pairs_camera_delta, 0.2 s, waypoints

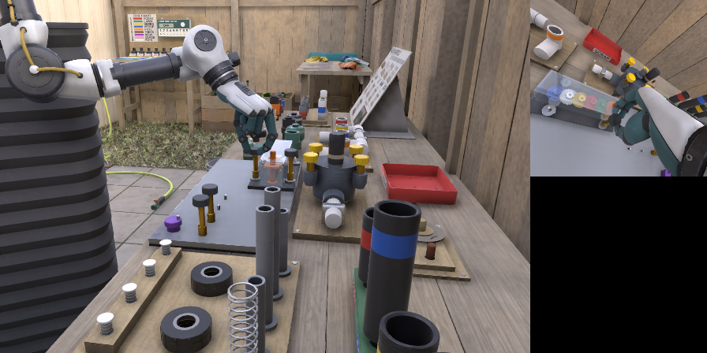R -23 -61 875, 0 94 33, 92 13 -37, 14, tips 6 35 122, 25 64 124, 6 64 124, -10 41 57, -22 41 51. Base. Camera 326, 0 -94 -33

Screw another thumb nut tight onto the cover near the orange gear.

position x=+0 y=-2 z=+1 rotation rx=+0.0 ry=+0.4 rz=+0.4 grip=-13 thumb thumb_x=+20 thumb_y=+25 thumb_z=-11 index index_x=-3 index_y=-11 index_z=-4 middle middle_x=-1 middle_y=-11 middle_z=-4 ring ring_x=+0 ring_y=+1 ring_z=-1 little little_x=+0 little_y=+0 little_z=+0 | base forward=+0 left=+0 turn_left=+0.0
